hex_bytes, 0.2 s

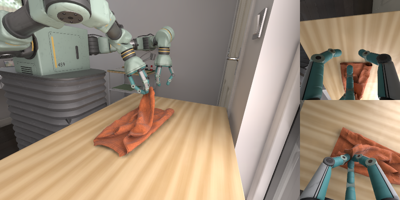R -10 172 651, 48 88 -6, -51 22 -83, 3, tips 0 -8 146, 6 8 146, -8 8 147. L 73 171 823, 0 100 0, 100 0 5, 50, tips 0 33 147, 29 -16 147, -28 -17 147. Base. Camera 1050, 1 32 95, 100 -5 0

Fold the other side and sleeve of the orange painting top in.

8267BA8937DE7A37C3FFF800800800800800800800800800800800800800800800A64800800800800800800800800800800800800
